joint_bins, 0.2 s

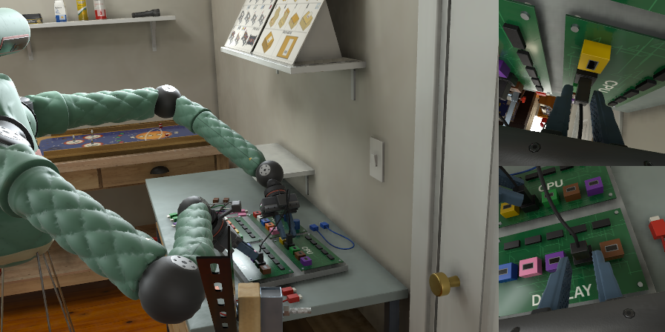R joints 60 54 -85 131 -163 78 84, 679 -177 78, 72 2 -69, 1 -100 -1, 26. L joints 89 26 -113 88 -52 31 125, 825 -86 71, 0 -71 -71, 100 0 -1, 22. Torso joints 778. Base. Camera 262 -1561 745, 28 92 -28, 95 -31 -5

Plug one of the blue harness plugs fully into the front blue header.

135 130 131 139 142 139 131 60 132 133 129 132 129 131 128 51 127 128 128 128
